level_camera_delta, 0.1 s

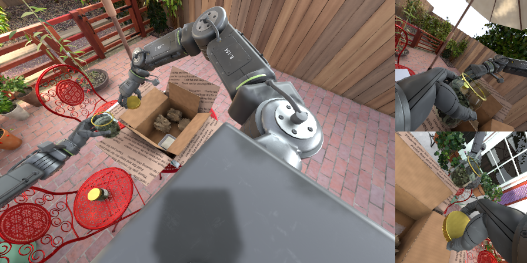R -303 469 425, -23 97 6, -69 -12 -71, 62, tips 12 3 105, 20 77 106, 6 78 105, -8 36 47, -19 36 42. L -346 422 270, 89 20 42, 43 -2 -90, 66, tips 13 0 105, 18 -79 106, 3 -79 105, -10 -80 102, -24 -78 90. Camera 1431, 0 87 49, 100 0 0

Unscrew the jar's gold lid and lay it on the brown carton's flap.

R498561524503517498485t504548487i497476499m500474494r500500500l500500500 L525491537502500491485t502451489i500528498m500514499r501508500l500501500
